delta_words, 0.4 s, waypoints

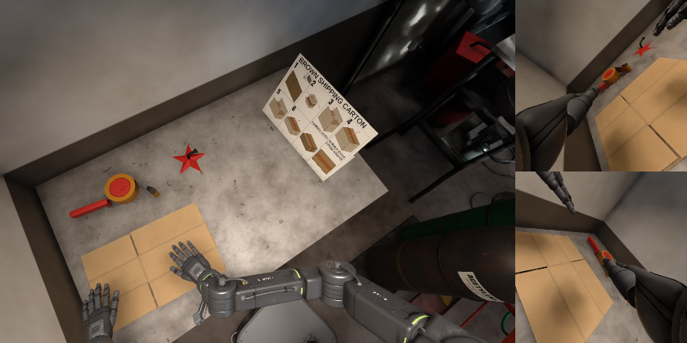R -115 872 2, -5 100 5, -76 -7 64, 25, tips 46 87 62, 23 120 82, 3 129 86, -15 121 82, -34 104 70. L -322 871 -112, -3 100 6, 47 7 -88, 23, tips 47 -87 63, 22 -118 85, 3 -128 86, -15 -122 82, -33 -103 71. Base. Camera 1821, 8 94 34, 100 -8 0

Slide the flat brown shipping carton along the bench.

R down 107 tipaway 0 close 1t500500500m500500500r501499500l500500500 L down 106 tipaway 0 open 1t500500500i501498498r500500500l500500500 B500500500
